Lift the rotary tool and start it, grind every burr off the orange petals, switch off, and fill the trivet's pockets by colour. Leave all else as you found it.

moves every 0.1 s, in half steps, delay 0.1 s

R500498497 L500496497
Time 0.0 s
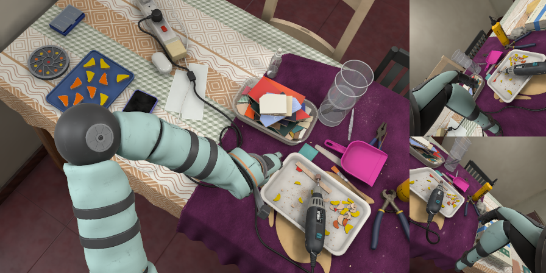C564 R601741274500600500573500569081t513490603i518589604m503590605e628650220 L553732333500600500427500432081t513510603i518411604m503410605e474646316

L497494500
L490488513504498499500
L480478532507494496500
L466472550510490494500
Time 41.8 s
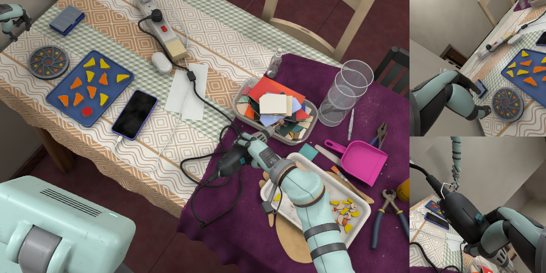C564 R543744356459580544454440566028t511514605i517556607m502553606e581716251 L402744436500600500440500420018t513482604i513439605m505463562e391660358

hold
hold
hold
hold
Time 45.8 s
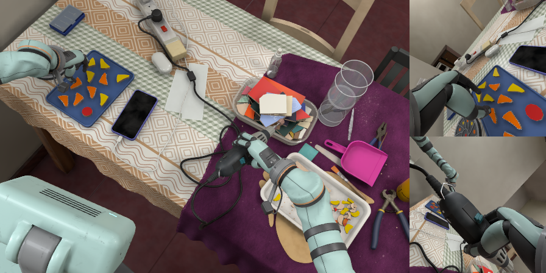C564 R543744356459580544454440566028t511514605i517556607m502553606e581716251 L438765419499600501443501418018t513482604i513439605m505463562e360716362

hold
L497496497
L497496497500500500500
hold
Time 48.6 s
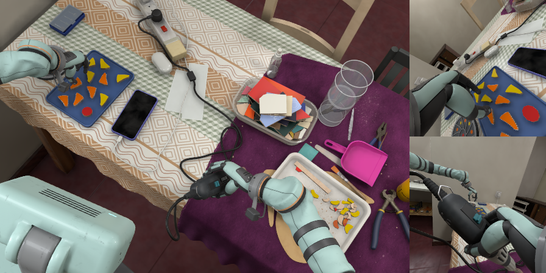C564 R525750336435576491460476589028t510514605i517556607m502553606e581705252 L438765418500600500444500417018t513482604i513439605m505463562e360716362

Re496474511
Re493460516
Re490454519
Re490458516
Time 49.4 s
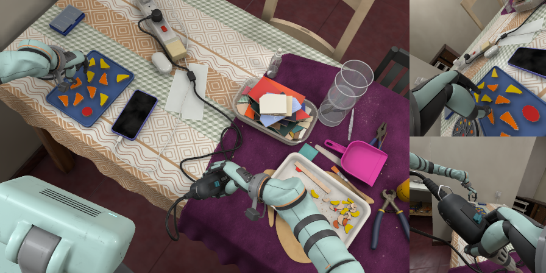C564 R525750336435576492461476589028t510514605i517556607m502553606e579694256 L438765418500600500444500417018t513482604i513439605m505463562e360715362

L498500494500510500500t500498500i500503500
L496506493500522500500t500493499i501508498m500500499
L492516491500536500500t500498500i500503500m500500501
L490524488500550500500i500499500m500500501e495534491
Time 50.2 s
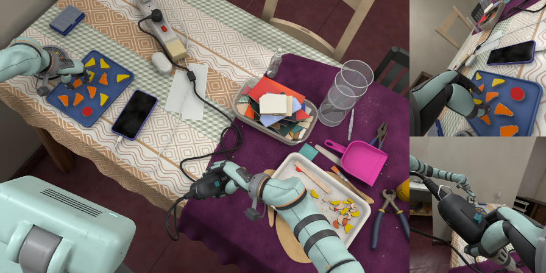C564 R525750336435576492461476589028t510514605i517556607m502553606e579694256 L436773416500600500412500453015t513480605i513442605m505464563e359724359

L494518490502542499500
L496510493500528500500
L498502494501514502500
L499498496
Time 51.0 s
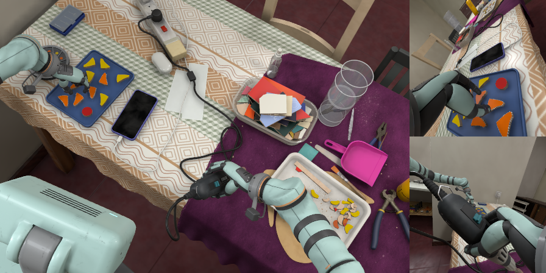C564 R525750336435576492461476589028t510514605i517556607m502553606e579694256 L435778414500600500401500486015t513480605i513441605m505464563e362731360

L500528497
L500526497
L500520497
L500512497
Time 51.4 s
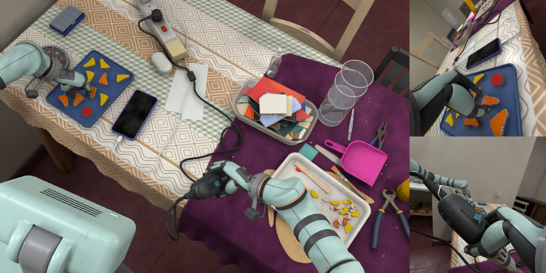C564 R525750336435576491461476589028t510514605i517556607m502553606e579694256 L435784414500600500401500486015t513480605i513441605m505464563e363735359

L500506497
L499504498
hold
hold
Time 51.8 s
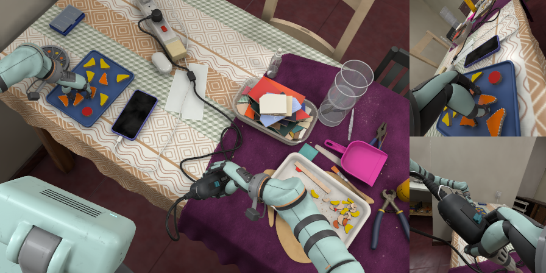C564 R525750336435576492461476589028t510514605i517556607m502553606e579694256 L435786414500600500401500486015t513480605i513441605m505464563e363736359

hold
L497498497t500494500i500504500
L497496497
L500494497t500494500
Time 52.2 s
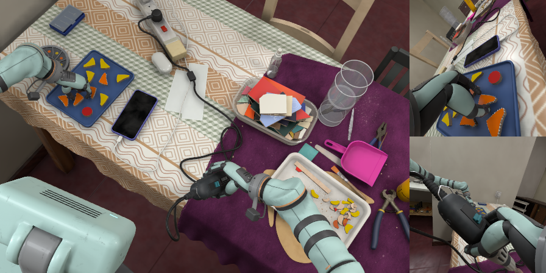C564 R525750336435575491461476589028t510514605i517556607m502553606e579694256 L435786414500600500401500486014t513479605i513442605m505464563e363736359

Lt500493499i500504500
Lt500498499i500501500
Lt500496499i500504499m500500498
Lm500500497
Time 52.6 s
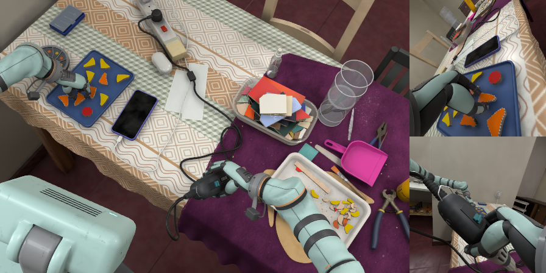C564 R525750336435576491461476589028t510514605i517556607m502553606e579694256 L435786414500600500401500486009t513475605i513444606m505464563e363736359

Lt500496499i500505499
Lm500500497
Li501504499
Lm500500498
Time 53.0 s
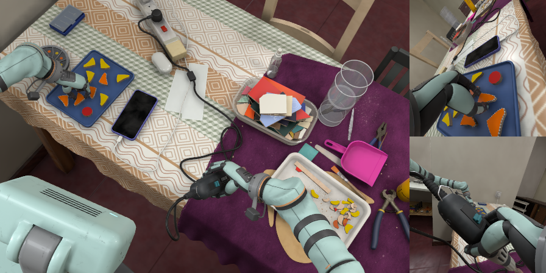C564 R525750336435576491461476589028t510514605i517556607m502553606e579694256 L435786414500600500401500486008t513475605i513445605m505463560e363736359

hold
hold
L499486498
L500474497
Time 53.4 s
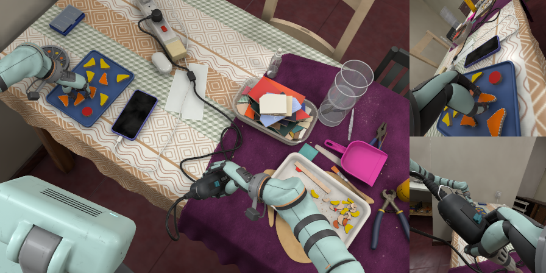C564 R525750336435576491461476589028t510514605i517556607m502553606e579694256 L435786414500600500401500486008t513475605i513445605m505463558e363736359

L499464496
L499458496
L500470497
hold
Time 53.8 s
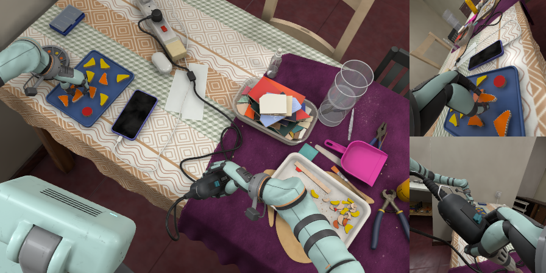C564 R525750336435576491461476589028t510514605i517556607m502553606e579694256 L435780414500600500401500486008t513475605i513445605m505463558e362732360

hold
hold
hold
L518496490
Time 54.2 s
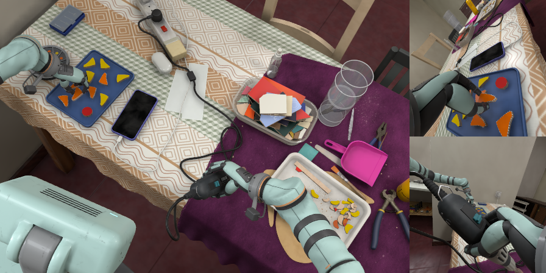C564 R525750336435576491461476589028t510514605i517556607m502553606e579694256 L435779414500600500401500486008t513475605i513445605m505463558e362731360

L541496484500498500500
L569496473500496500500
L594496465500496500500
L605496460500496500500t500495499m500500499
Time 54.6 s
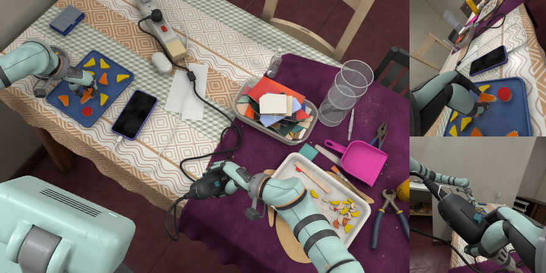C564 R525750336435576491461476589028t510514605i517556607m502553606e579694256 L446779410500600500401500484008t513475604i513445605m505463558e367733365

L607496459502494499500i500504499e564534532
L607496459502494499500
L607496459500496497500t501495499
L608496461500496497500
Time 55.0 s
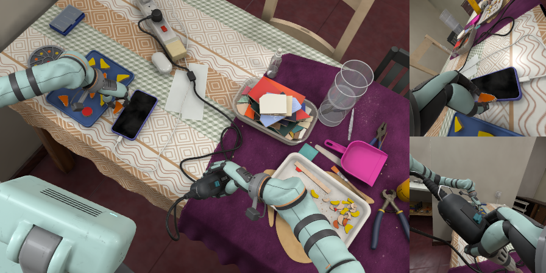C564 R525750336435576491460476589028t510514605i517556607m502553606e579694256 L470779402499600500402499480008t513475604i513445605m506463557e382739371

L608496461500494500500
L607496459500494500500
L605498460502496499500e601534508
L603498460502496499500
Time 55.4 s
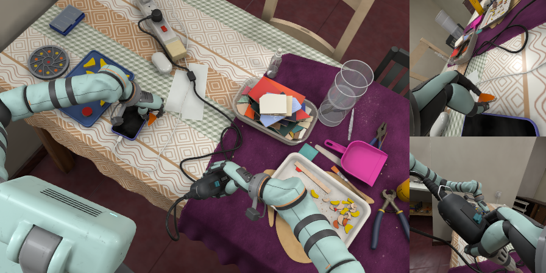C564 R525750336435576491460476589028t510514605i517556607m502553606e579694256 L491779395499600500403499476008t513475605i513445605m506463557e397744375

L597500463500496497500
L570512472500496497500
L543524482
L518526490
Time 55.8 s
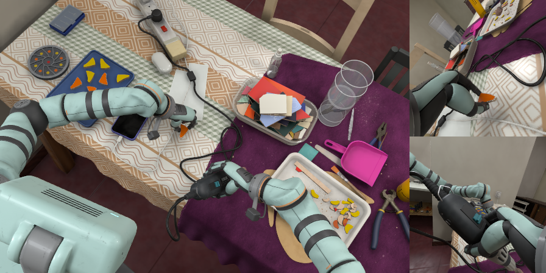C564 R526750336435575491461476589028t510514605i517556607m502553606e579694256 L512782387500600500404500473008t513475605i513445605m506463557e418750374

L502524496500500500500
L497516500
L497508500
hold
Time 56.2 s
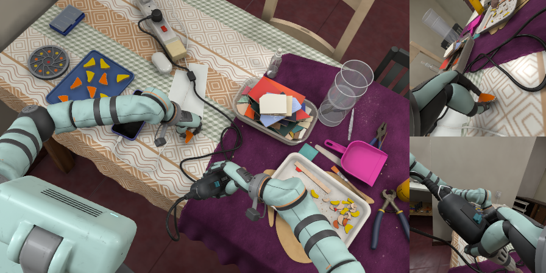C564 R525750336435576492461476589028t510514605i517556607m502553606e579694256 L514786387500600500404500473008t513475605i513445605m506463557e419752373

hold
hold
hold
hold
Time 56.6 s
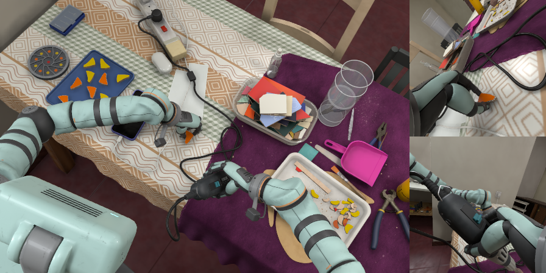C564 R525750336435575492461476589028t510514605i517556607m502553606e579694256 L514787387500600500404500473008t513475605i513445605m506463557e419752373

L497496500
hold
hold
hold
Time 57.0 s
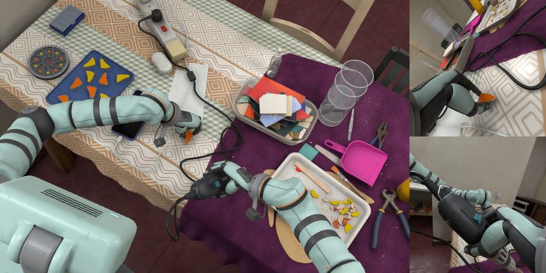C564 R525750336435575492461476589028t510514605i517556607m502553606e579694256 L514787387500600500404500473008t513475605i513445605m506463557e418752373

Lt500498500i501502500
Lt500499500i500501500
Lt500501500i500499500
Lt500502500i500498500
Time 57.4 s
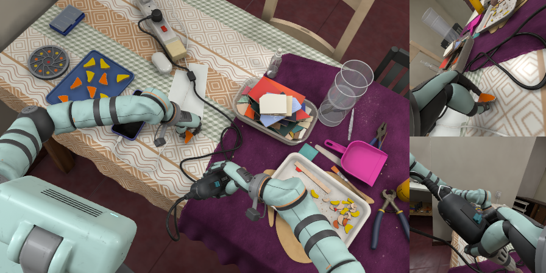C564 R525750336435575492461476589028t510514605i517556607m502553606e579694256 L514787387500600500404500473009t513475605i513445605m506463557e418752373

Lt500502500i500498500
Lt500503500i500497500
Lt500504500m500500502
Lm500500504
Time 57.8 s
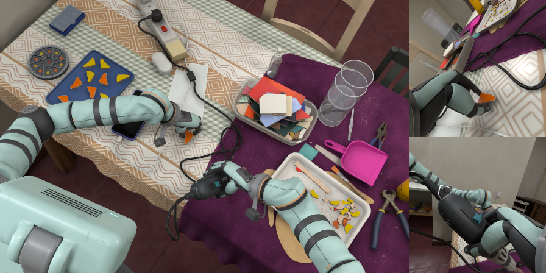C564 R525750336435575492461476589028t510514605i517556607m502553606e579694256 L514787387500600500404500473012t513477605i513442605m506463557e418752373

Lm500500504
Lm500500503
hold
Lm500500501
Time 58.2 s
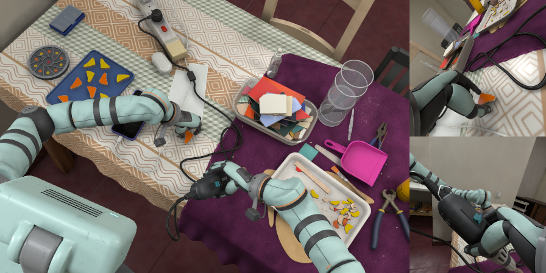C564 R525750336435575492461476589028t510514605i517556607m502553606e579694256 L514787387500600500404500473016t513480605i513440605m506464561e418752373

hold
hold
hold
hold
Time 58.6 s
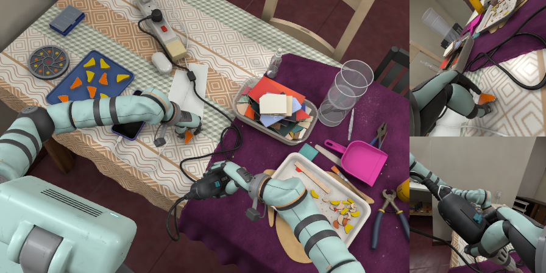C564 R525750336435575492461476589028t510514605i517556607m502553606e579694256 L514787387500600500404500473016t513481605i513440605m506464562e418752373

hold
hold
hold
hold
